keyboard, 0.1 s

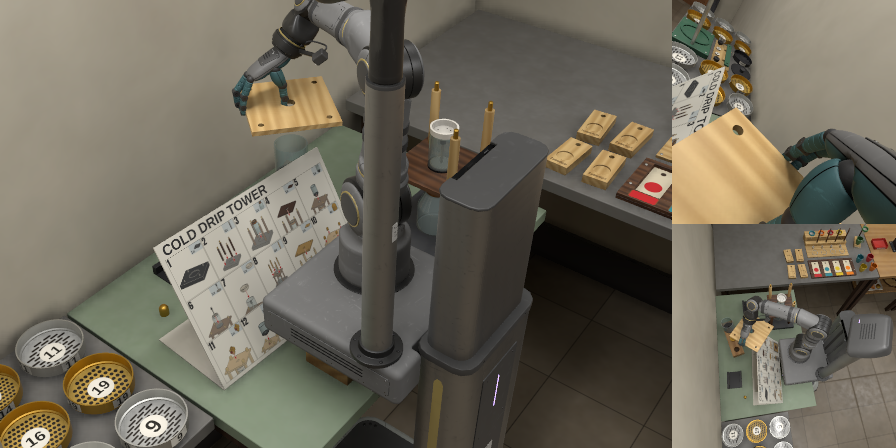R -143 849 1397, -1 100 0, -97 -1 -24, 66, tips 12 2 105, 20 80 106, 5 81 105. Base. Camera 1237, 0 63 77, 100 1 0

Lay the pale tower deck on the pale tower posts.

> d22 w7 e4 x15
